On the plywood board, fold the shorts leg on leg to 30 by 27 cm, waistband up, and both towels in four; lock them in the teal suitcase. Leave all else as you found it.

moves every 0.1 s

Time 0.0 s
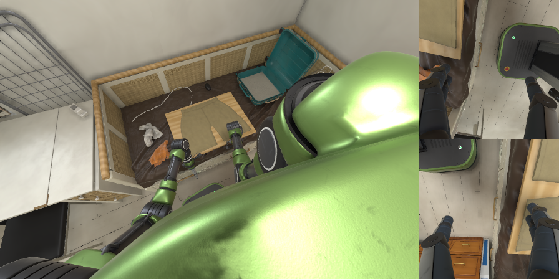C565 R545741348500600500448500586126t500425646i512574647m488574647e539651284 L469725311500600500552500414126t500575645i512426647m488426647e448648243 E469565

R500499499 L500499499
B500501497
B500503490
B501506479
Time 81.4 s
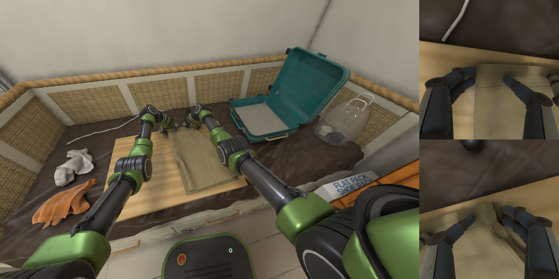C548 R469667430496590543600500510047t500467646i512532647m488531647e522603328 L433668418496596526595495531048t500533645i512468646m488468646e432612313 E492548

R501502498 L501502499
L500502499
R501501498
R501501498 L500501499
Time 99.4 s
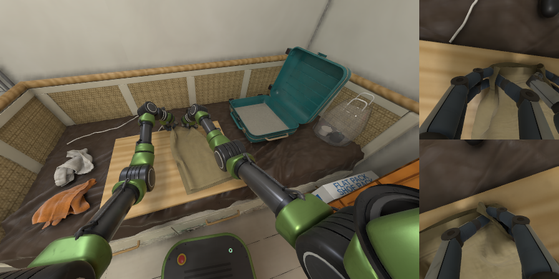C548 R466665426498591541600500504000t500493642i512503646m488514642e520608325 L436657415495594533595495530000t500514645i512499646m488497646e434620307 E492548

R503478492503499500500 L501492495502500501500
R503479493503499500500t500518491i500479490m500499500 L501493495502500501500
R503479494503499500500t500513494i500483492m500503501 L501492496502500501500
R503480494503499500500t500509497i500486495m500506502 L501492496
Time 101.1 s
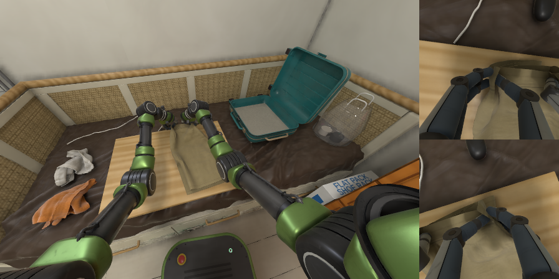C548 R467654423497589546600500506001t500493644i512503648m488519645e522617320 L436653414493593537595495530000t500514645i512499646m488497646e435624305 E492548

hold
R501491496502499500500 L502492494502500501500
R502484492504498501500 L504485490504499501500
R504476487505496501500 L506477485507499502500
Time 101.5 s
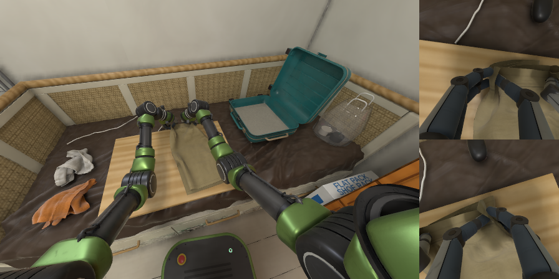C548 R467651422496587548600500507001t500493644i512503648m488519645e522618319 L437650412492592539595495530000t500514645i512499646m488497646e435625303 E492548

R505472484506496502500 L507473482508499503500
R507470482507495502500 L508471478509499503500
R507469480507495502500 L510470476510499503500
R509469477508494502500 L511470472511499504500
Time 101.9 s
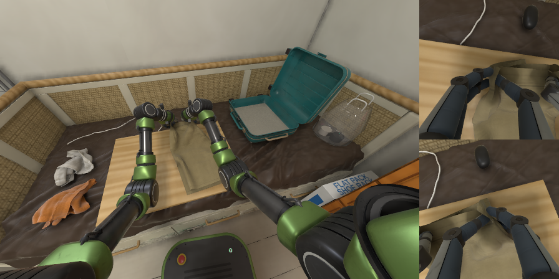C548 R469642417492583554599502513001t500493644i512503648m488519645e524624315 L439641406489587549595495531000t500514645i512499646m488497646e437631298 E492548

R509470474508494502500t500512495i500485493m500498500 L512470470511499504500
R511472471509494503500 L513472467512499504500
R512474469510494503500t500515493i500482492m500496499 L514473466512499504500
R513477467511494503500t500518491i500480490m500494498 L515476464512499504500
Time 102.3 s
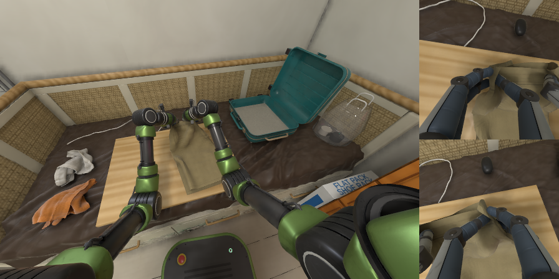C548 R472633408485577562598503520000t500494644i512504648m488517644e528632309 L443632396484579559595496531000t500514645i512499646m488497646e440639289 E492548

R514479466511494503500t500521489i500478488m500492497 L515477463512499504500
R515481466510494503500t500523486i500475486m500491496 L515480463511499504500
R515483466510494503500t500525484i500473484m500491496 L516482463511499504500
R515486467509495503500t500525484 L515485465510499504500
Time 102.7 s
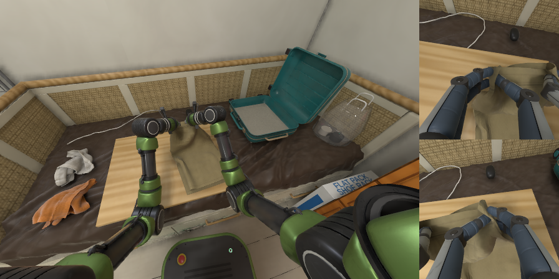C548 R477627398478569569596504527000t500495644i512505648m488510642e532640301 L448626385480570569595496532000t500514645i512499646m488497646e443646279 E492548

R514489469508495503500m500495498 L515487466509500504500
R513491471507496502500t500523486i500475486m500497499 L513490469508500503500
R511493475506496502500t500517491i500479489m500501501 L511492473507500503500
R508496483505497501500t500511494i500484492m500506502 L507495482
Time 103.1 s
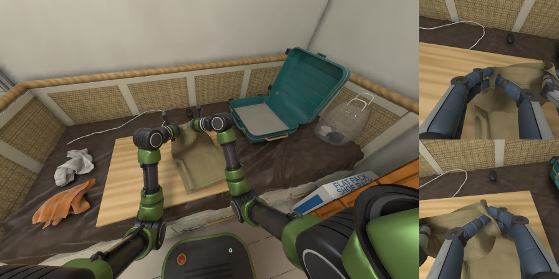C548 R481624389473562573595504532000t500495644i512505648m488511642e536645293 L452622376478563575595497531000t500514645i512499646m488497646e446650270 E492548

Rt500511495i500485493m500506502 L504497490
R502499496
R500499498500500500500
R500499499
Ri500484493 L500499499501500500500
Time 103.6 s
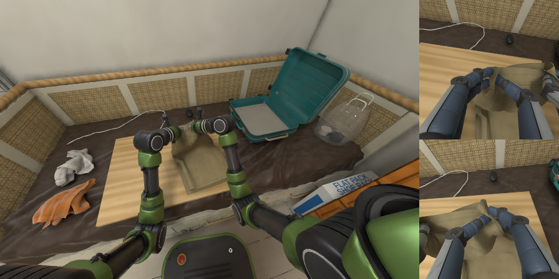C548 R481624387472561574594504533000t500495644i512505648m488516644e538647291 L453622374477562575595497532000t500514645i512499646m488497646e446651268 E492548

hold
hold
hold
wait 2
R503500492501500500500 L503500491501500500500
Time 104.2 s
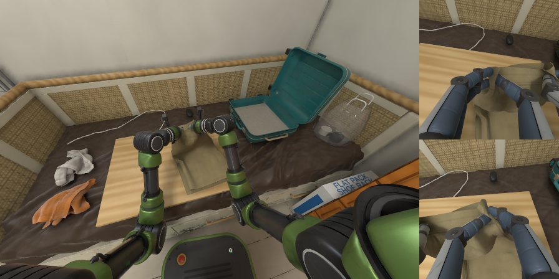C548 R481624388472561574594504533000t500495644i512505648m488516644e538647291 L453622374477561576595497531000t500514645i512499646m488497646e446651268 E492548

R506500484502499501500 L507500483502500501500
R509502476503499501500 L510502475503499501500
R511503472504499501500 L512503471504499502500
R513506469504499501500 L513506468504499502500
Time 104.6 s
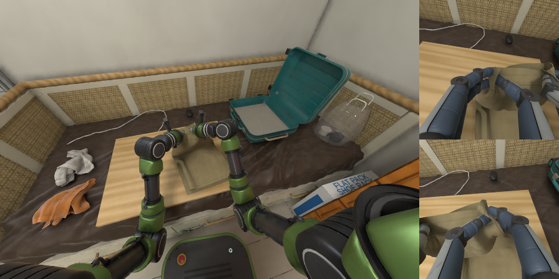C548 R483624383471559575594504533000t500495644i512505648m488516644e540650286 L455622369476560577595497532000t500514645i512499646m488497646e447654261 E492548

R513508467504498501500 L514508466504500502500
R514510466504498501500 L515510464505500502500
R514512465505498502500 L515512463505499502500
R514514465506498502500 L515514463505499502500
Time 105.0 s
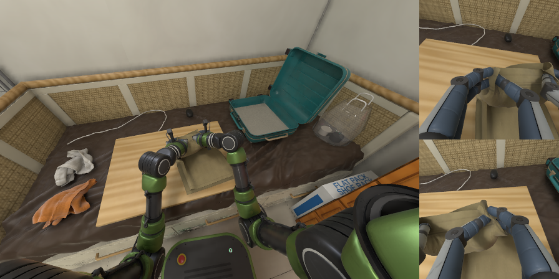C548 R488627372468555577593504535000t500495644i512505648m488516644e545654274 L460626357474555580595497532000t500514645i512499646m488497646e447657247 E492548

R514516465506498502500 L514516463505499502500
R514517466505498501500 L514518465505499502500
R513519467505498501500 L513520466505500502500
R513522469504498501500 L513523468505500502500
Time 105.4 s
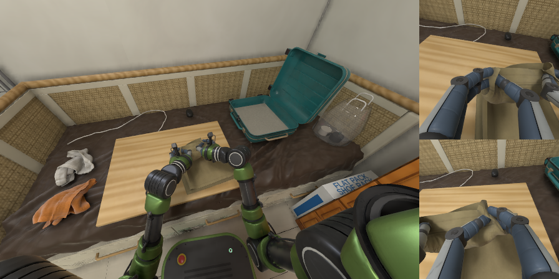C548 R492633361466549580593503538000t500495644i512505648m488516644e551657258 L464631347472550582594498533000t500514645i512499646m488497646e444658230 E492548

R512524471504498502500 L512526469505500502500
R511526473504499502500 L511528471505499501500
R510527475504499502500 L510529474504499501500
R509528478504499501500 L509529477504500501500
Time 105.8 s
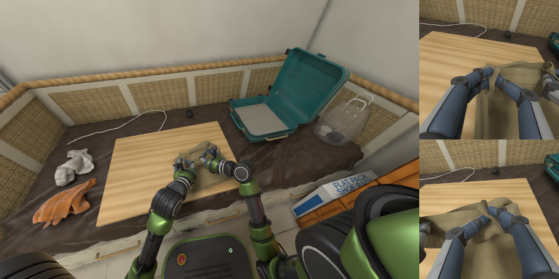C548 R496641352463545581592503539000t500495644i512505648m488516644e556658242 L468640337471545585594497534000t500514645i512499646m488497646e436656215 E492548

R508527480504499501500 L508528479503500501500
R507526483503499501500 L507527482503500501500
R506522485503499501500 L506524485503500501500
R504515490 L504516490502500501500
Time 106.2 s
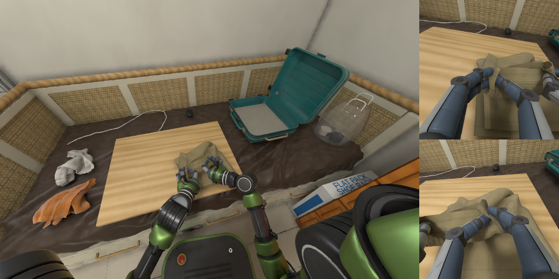C548 R498649347462541583591503541000t500495644i512505648m488516644e560656230 L470649332470541586594497534000t500514645i512499646m488497646e429653207 E492548

hold
hold
L501501499
hold
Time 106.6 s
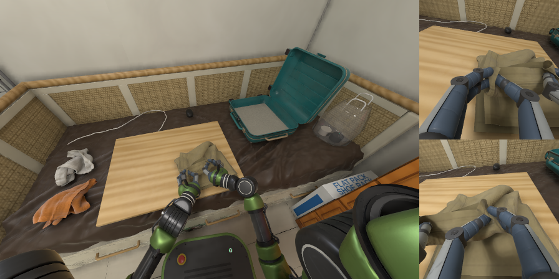C548 R499651346461541583591503541000t500495644i512505648m488516644e560655228 L471651330470540586594498534000t500514645i512499646m488497646e427652206 E492548

hold
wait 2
R500503501 L499503501
R500507502 L499507502
R500512504 L498512504500499500500
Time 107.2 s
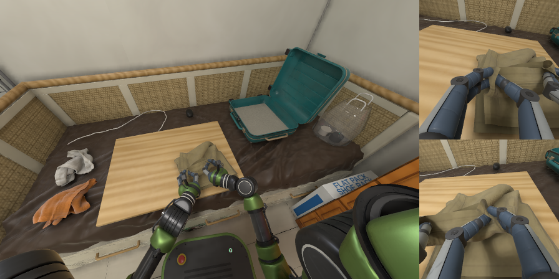C548 R499653346461541583591503541000t500495644i512505648m488516644e560655228 L471652331470541586594498534000t500514645i512499646m488497646e427652206 E492548

R500514505 L498514505
R499514505 L498515505
R499512505 L498513504
R500508503 L499509503
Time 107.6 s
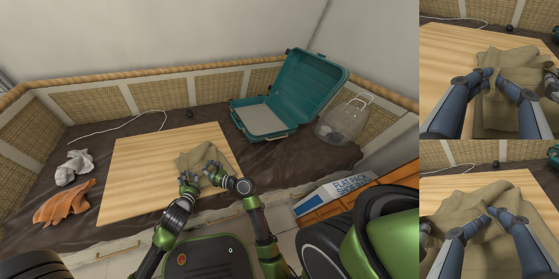C548 R499657348461541583591503541000t500495644i512505648m488516644e560655228 L470657333469541586594498535000t500514645i512499646m488497646e428652206 E492548

R500504501
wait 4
R500500500
hold
hold
R500500500
Rt500508496i500488494m500501501 Lt500474486i500519489m500517490
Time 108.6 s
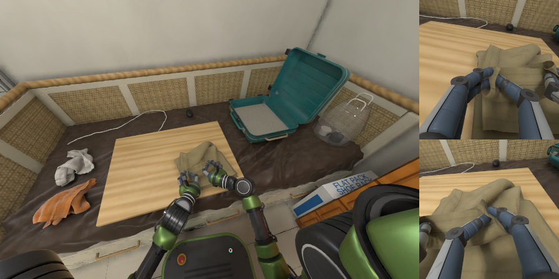C548 R499658348461541583591503541000t500495644i512505648m488516644e560655229 L470658333469541586594498535000t500514645i512499646m488497646e428652206 E492548

Rt500495499i500502497m500505501 Lt500490494i500501496m500501497
Rt500481501i500513498m500509502 Lt500508499i500481500m500482500
Rt500476502i500519498m500510502 Lt500515501i500474500m500478501
Rt500478502i500521500 Lt500518502i500473501m500475502
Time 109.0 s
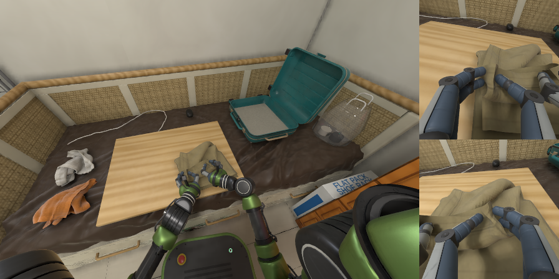C548 R499658348461541583591503541027t500477645i512518646m488525646e560655229 L470658333469541586594498535024t500523645i512481646m488481646e428652206 E492548

Rt500489501i500514500 Lt500511501i500485500m500485501
Rt500497500i500507500 Lt500504500i500494500m500494500
hold
Lt500499500i500501500m500501500
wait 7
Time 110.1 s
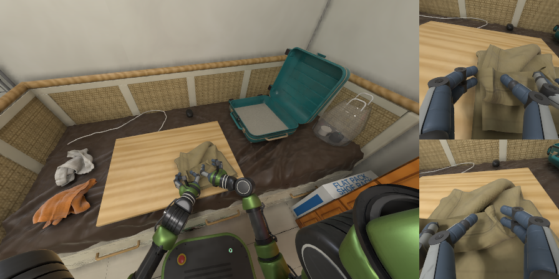C548 R499658348461541583591503541040t500471646i512528647m488527647e560655229 L470658333469541586594498535040t500529645i512472646m488472647e428652206 E492548

R502497496498500499500 L501496497497499499500
R504494493496500498500 L501493494494498498500
R506491490494500497500 L501490493491497497500
R507489490493500497500 L500489493489497497500
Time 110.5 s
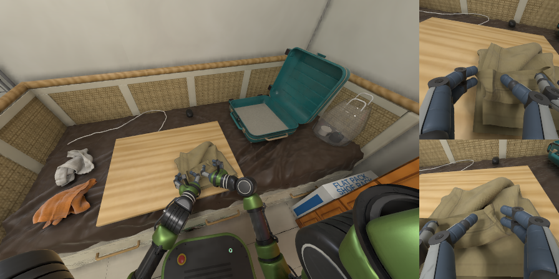C548 R500656346462545581591503541040t500471646i512528647m488527647e560655228 L470656331468547583593498537040t500529645i512472646m488472647e429653207 E492548

R506488490492500497500 L499488493488497497500
R505486492492500497500 L498487495487496497500
R503485494491500497500 L496486496487496496500
R502484498491501497500 L493485499487495496500
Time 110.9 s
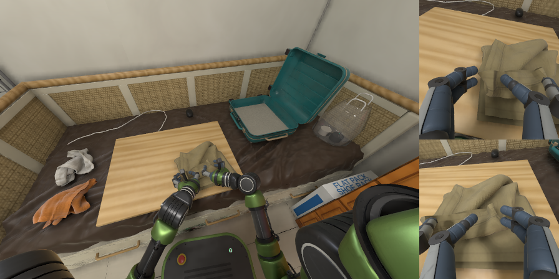C548 R501652344464553576591504541040t500471646i512528647m488527647e559656231 L470652330467559574591500540040t500529645i512472646m488472647e432655212 E492548

R500482501491502496500 L488485502487495495500
R498480505492502496500 L482484507487494495500
R496478509492503496500 L476483512487493495500
R495477512491503497500 L470483516486493496500
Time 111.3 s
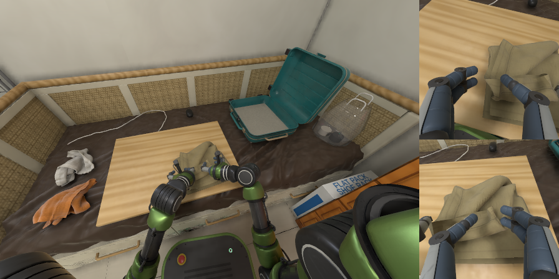C548 R501646345468562572592503538040t500471646i512528647m488527647e557657240 L464648332467571562589501546040t500529645i512472646m488472647e439657221 E492548

R494477514491503497500 L466484519486493496500
R493479514491503497500 L464485520486493496500
R492482514493503497500 L464488519488495496500
R493485512494503497500 L465490517491496496500
